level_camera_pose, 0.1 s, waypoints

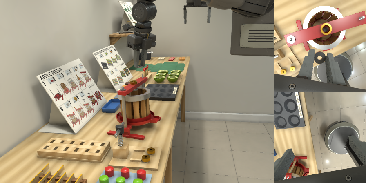R 317 69 1469, 0 100 0, 99 0 -12, 110. L -1 208 1069, -13 98 17, 80 0 60, 23. Base. Camera 511, -1 29 96, 100 5 0
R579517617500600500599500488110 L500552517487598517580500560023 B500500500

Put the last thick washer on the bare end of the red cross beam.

L501547530487598518580500560000
